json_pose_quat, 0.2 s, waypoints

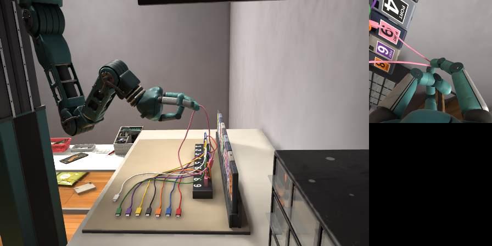R 595 -88 254, 97 18 -14, 14 3 99, 15, tips 0 29 104, 7 4 151, -9 5 152. Base. Camera 759 -858 436, -23 93 -27, 97 24 -3
{"arm": {"position": [0.595, -0.088, 0.254], "rotation": [0.420, 0.482, 0.581, 0.504], "gripper": 0.015, "thumb": [0.000, 0.029, 0.104], "index": [0.007, 0.004, 0.151], "middle": [-0.009, 0.005, 0.152]}, "base": [0.000, 0.000, 0.000]}

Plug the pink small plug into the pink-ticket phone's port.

{"arm": {"position": [0.590, -0.086, 0.283], "rotation": [0.432, 0.451, 0.565, 0.539], "gripper": 0.000, "thumb": [0.000, 0.029, 0.103], "index": [0.002, 0.001, 0.148], "middle": [-0.009, 0.005, 0.151]}}
